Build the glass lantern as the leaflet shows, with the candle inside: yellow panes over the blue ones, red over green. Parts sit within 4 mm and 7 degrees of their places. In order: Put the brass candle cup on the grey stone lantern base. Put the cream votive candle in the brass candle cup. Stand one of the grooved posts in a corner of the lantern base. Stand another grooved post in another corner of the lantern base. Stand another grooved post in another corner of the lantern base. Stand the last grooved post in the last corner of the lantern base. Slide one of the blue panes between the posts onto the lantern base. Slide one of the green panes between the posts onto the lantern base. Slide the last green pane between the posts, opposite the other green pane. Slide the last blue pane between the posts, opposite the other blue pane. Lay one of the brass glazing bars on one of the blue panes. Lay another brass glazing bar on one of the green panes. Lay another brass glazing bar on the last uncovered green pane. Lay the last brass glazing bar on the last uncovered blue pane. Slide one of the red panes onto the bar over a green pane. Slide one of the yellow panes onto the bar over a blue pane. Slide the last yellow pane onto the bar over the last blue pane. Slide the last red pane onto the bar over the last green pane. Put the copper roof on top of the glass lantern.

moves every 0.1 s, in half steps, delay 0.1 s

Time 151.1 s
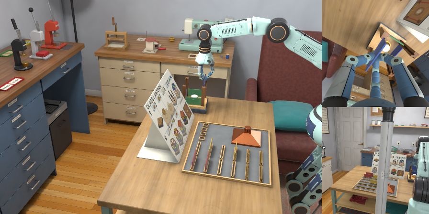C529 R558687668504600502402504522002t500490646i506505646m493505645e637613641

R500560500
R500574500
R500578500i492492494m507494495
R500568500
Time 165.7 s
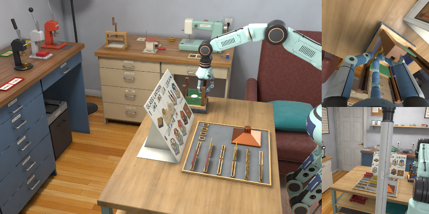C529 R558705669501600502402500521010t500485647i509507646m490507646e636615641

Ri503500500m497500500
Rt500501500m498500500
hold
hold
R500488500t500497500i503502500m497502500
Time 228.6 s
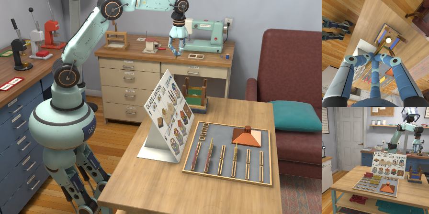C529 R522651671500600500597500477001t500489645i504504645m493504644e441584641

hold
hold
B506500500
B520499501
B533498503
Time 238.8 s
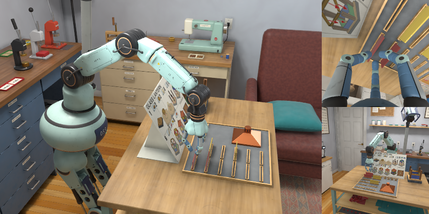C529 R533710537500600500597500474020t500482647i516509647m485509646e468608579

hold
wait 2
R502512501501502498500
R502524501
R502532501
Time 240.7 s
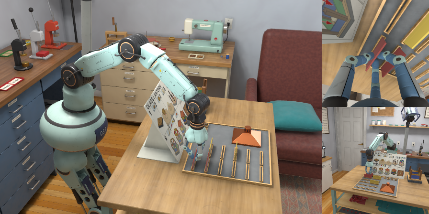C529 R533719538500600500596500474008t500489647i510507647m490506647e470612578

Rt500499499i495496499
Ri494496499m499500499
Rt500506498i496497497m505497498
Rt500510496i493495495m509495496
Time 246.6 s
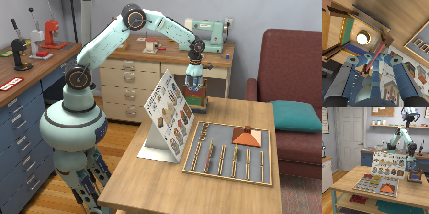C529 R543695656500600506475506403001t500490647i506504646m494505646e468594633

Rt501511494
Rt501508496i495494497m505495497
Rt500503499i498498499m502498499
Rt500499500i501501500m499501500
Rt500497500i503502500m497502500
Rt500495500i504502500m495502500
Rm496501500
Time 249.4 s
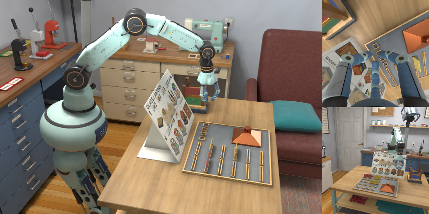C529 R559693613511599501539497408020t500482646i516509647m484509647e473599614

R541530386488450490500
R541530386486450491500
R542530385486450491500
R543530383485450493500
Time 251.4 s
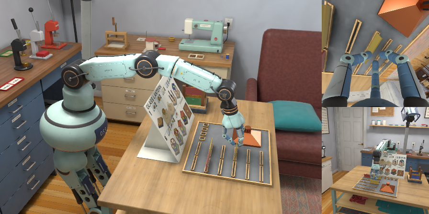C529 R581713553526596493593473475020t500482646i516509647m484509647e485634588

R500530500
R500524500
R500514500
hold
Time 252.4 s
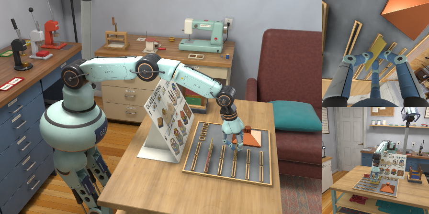C529 R581718553526596493593473475012t500487646i512507647m488507647e486637588

Rt500505500i496497500m505498500
Rt500499500i495497500m505497500
Ri494497499m505496499
Rt500499499i494496499m506496499
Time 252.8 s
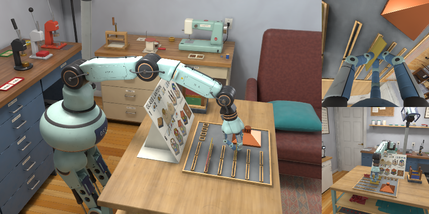C529 R581718553526596493593473475006t500487647i509505647m492505647e486637588

Rt500503499i497498498m502498498
Rt500507497i495496496m506496496
Rt500510496i491494493m509494493
Rt500511495i489494493m511493493
R500494500
R500484500i490494494
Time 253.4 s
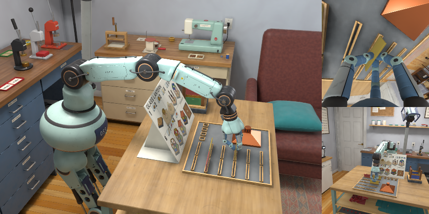C529 R581718553526596493593473475002t500488646i506504646m494504646e486637588

R499470504
R498460512
R495456529500500503500
R491462549501500506500
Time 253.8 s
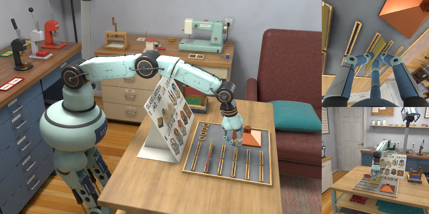C529 R581712555526596493593473475001t500488646i506504646m494504646e485631590

R486464574502500507500
R480464597502498507500
R477460610501498508500
R477458618502498510500
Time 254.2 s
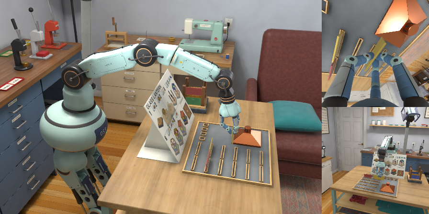C529 R577704572522597494594477475001t500488646i506504646m494504646e482617600

R477458620502500510500
R477458620502500510500
R477458623502498510500
R477458623502498510500
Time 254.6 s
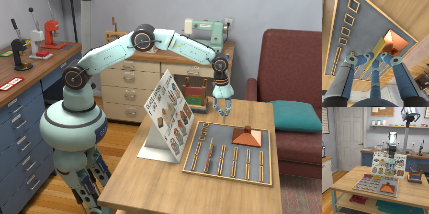C529 R572694599516599495596484476001t500488646i506504646m494504646e479608612

R477458620502498510500
R477458620505498509500
R478458619505498509500
R478462616502500510500
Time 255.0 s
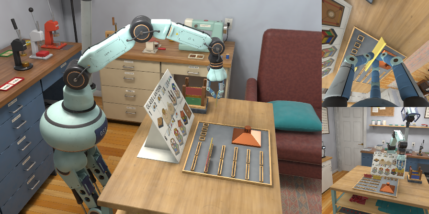C529 R567685625509600497597490477001t500488646i506504646m494504646e476603623

R480464605501500508500
R483472584502498507500
R488482565503498505500
R492492548
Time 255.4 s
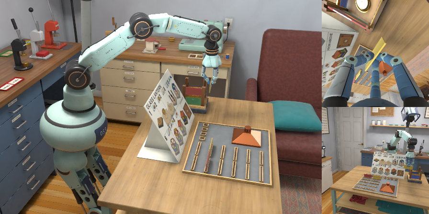C529 R563678646504600498597496477001t500488646i506504646m494504646e476604632

R491498549502500504500
R487500567503500505500
R485502573502500507500
R487506564
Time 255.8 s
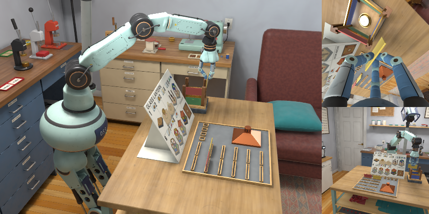C529 R560678659501600500597499477001t500488646i506504646m494504646e476607638

R493512543500498503500
R496510520
R499508504
hold
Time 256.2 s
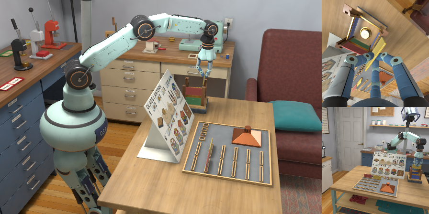C529 R559680667499600499598501478001t500488646i506504646m494504646e477609641

hold
hold
hold
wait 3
R502502501498500496500
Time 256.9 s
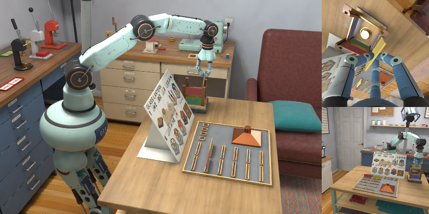C529 R559680666499600500598501478001t500488646i506504646m494504646e477609641

R502504504499498492500
R500506503499498492500
R502508501499500494500
R502512501500500497500
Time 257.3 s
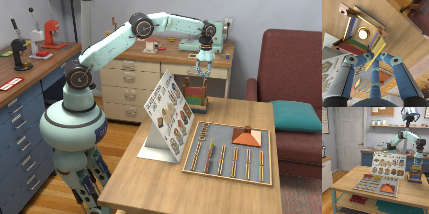C529 R559682667504600499598496479001t500488646i506504646m494504646e475606641

R500514500
R500508500
hold
hold
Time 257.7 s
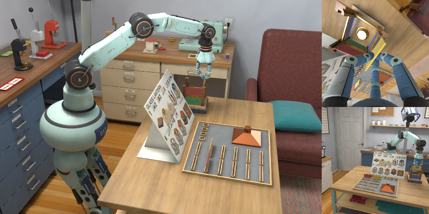C529 R559683667504600499598495479001t500488646i506504646m494504646e475606641

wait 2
R500512500498500499500
R498528499
R500544500
R500552500
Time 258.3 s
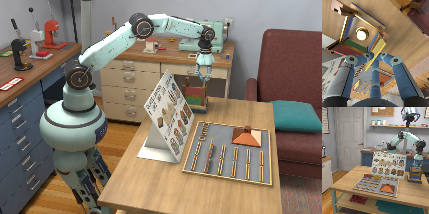C529 R559689667505600498598495479001t500488646i506504646m494504646e476607641

R500542500
R500524500
R500512500
hold
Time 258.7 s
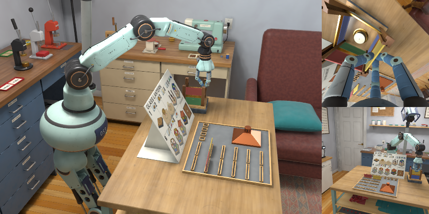C529 R559695667505600498598495479001t500489646i506504646m494504646e477609642

Rm510494494
hold
Rt500507497i493495496m507495496
Rt500502499i497498499m503498499
Rt500499500i501501500m499500500
Rt500497500i503502500m497502500
Rt500496500i504502500m496502500
hold
Rt500499500i504502500m496502500
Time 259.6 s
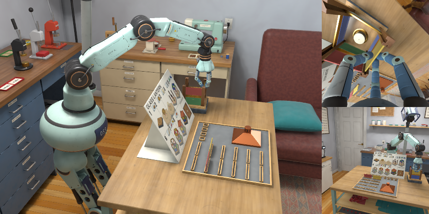C529 R559696667505600498598495479010t500484647i510506646m491506646e477609642

hold
Ri503501500m497501500
hold
hold
R500488500t500497500i503502500m497502500
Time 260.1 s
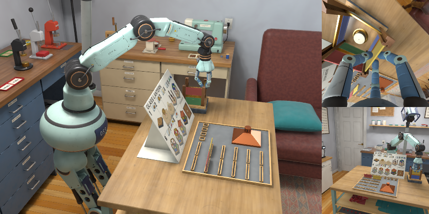C529 R559696667505600498598495479014t500484647i513508646m487507646e477609642

R498476499
R500460497t500498500
R499454494
R500460484
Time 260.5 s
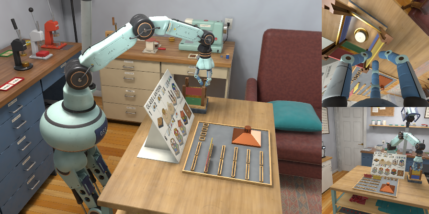C529 R559689667505600498598495479020t500482647i515509646m485509646e476606641

R500476469
R498490445
R496496425500500503500
R496500419500502503500
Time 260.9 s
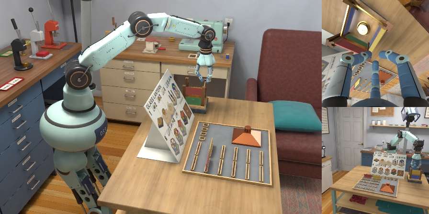C529 R559685658505600498598495479020t500482647i516509646m485509646e474602635

R496500425
R498506436
R498512442
R498518429
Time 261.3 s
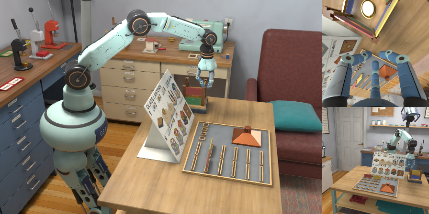C529 R558686642504600499598496478020t500482647i516509646m485509646e473600628

R498524411500502503500
R494530393
R494534384
R495534383500502500500
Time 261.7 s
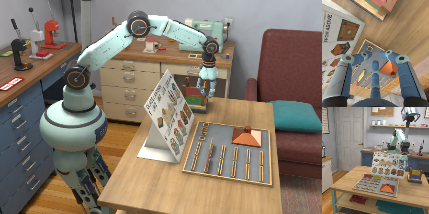C529 R557691622503600499597497477020t500482647i516509646m485509646e474600618

R495534380
R495534380500502503500
R495534380
R496536381499502502500
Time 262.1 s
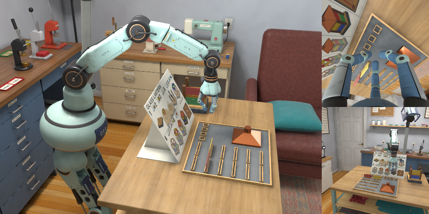C529 R556699595501600500597499476020t500482647i516509646m485509646e476604606

R495534383
R494532387499502502500
R495528401
R496524422500502500500
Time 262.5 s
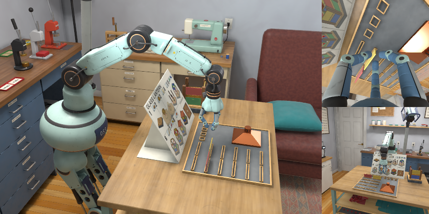C529 R555706571500600500597500475020t500482647i516509646m484509646e478612594

R497520443500502500500
R500514469
R502508488
hold
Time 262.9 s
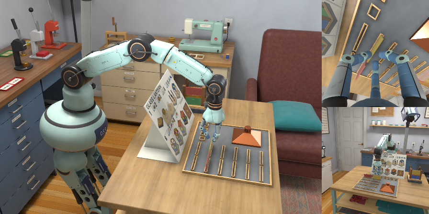C529 R554710560500600501597500474020t500482647i516509646m484509646e479616590

R500500500
hold
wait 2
R499512502
R499524502
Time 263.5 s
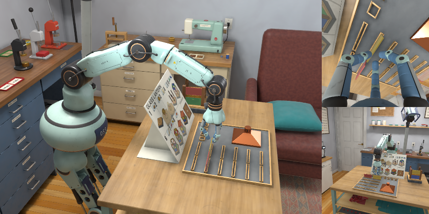C529 R554710560500600500597500474020t500482647i516509646m484509646e479617590

R500530500
R500532500
R500528500
R500524500
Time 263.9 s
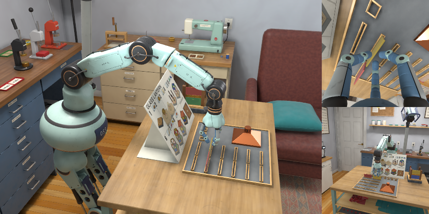C529 R554717560500600500597500474020t500482647i516509646m484509646e480620589

R500514500
hold
hold
hold
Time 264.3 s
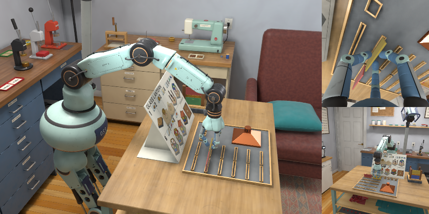C529 R554719560500600500597500474020t500482647i516509646m484509646e481620589

Rt500505500i496498500m504498500
hold
Rt500505500i496497500m504497500
Rt500505500i496497500m504497500
Rt500505500i496497500m504497500
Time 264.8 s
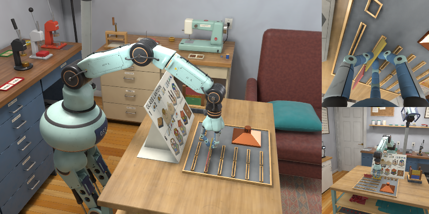C529 R554719560500600500597500474010t500487647i512507646m489507647e481620589

Rt500505500i496498500m504498500
Rt500500499i495497500m500500499
Rm499500499
Ri495496499
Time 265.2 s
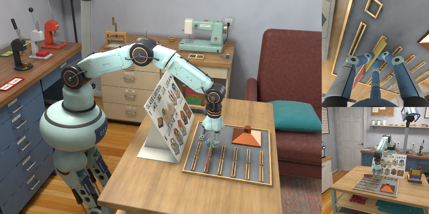C529 R554719560500600500597500474007t500488647i508506648m490506646e481620589

Rt500504499i497497498m503498499
Rt500508497i494495496m507495497
Rt500512495i491494493m511493494
R500494500i490493493
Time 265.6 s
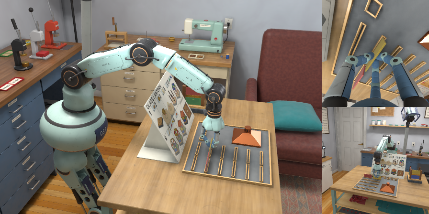C529 R554719560500600500597500474002t500489647i506505647m492505646e481620589

R500484500
R498472506i492492494m508494495
R497462516
R494456539
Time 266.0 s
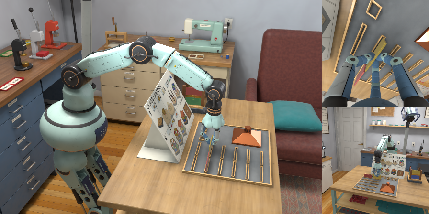C529 R554714562500600500597500474002t500490647i505505646m493505645e479617590

R487458570499500502500
R484458593500500503500
R482456609
R478454616500498503500
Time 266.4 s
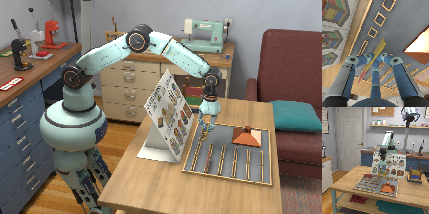C529 R551704580499600500597501474002t500490647i505505646m493505645e475605600

R477452618500498503500
R478454616
R480452617502498504500
R480454617
